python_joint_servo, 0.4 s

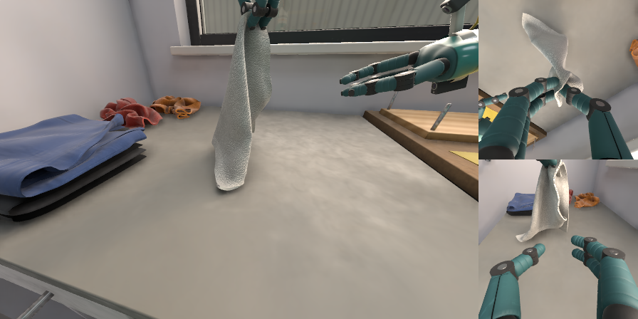R joints 75 70 -60 94 151 -46 8, 534 -99 940, 6 93 -36, 100 -6 1, 41, tips 0 -29 146, 12 28 147, -12 29 146. L joints 115 49 -65 87 -84 102 113, 537 84 1040, 9 1 -100, 66 75 6, 0, tips 0 9 145, 12 -7 146, -12 -8 146. Torso joints 423. Base. Head 14 32. Camera 189 22 978, 83 21 -52, 25 -97 0
right.servo_j([1.308, 1.229, -1.044, 1.633, 2.634, -0.810, 0.137])
right.gripper.move(0.041)
right.move_thumb(0.000, -0.029, 0.146)
right.move_index(0.012, 0.028, 0.147)
right.move_middle(-0.012, 0.029, 0.146)
left.servo_j([2.011, 0.848, -1.130, 1.516, -1.473, 1.778, 1.980])
left.gripper.move(0.000)
left.move_thumb(0.000, 0.009, 0.145)
left.move_index(0.012, -0.007, 0.146)
left.move_middle(-0.012, -0.008, 0.146)
torso.move(0.423)
base.move(0.000, 0.000, 0.000)
head.move(0.250, 0.550)

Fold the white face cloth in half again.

right.servo_j([1.205, 1.064, -0.906, 1.588, 2.520, -0.798, 0.170])
right.gripper.move(0.034)
right.move_thumb(0.000, -0.027, 0.146)
right.move_index(0.012, 0.026, 0.147)
right.move_middle(-0.012, 0.026, 0.146)
left.servo_j([2.055, 0.920, -1.162, 1.555, -1.409, 1.770, 1.794])
left.move_thumb(0.000, -0.020, 0.126)
left.move_index(0.012, 0.017, 0.133)
left.move_middle(-0.012, 0.015, 0.133)
head.move(0.252, 0.549)
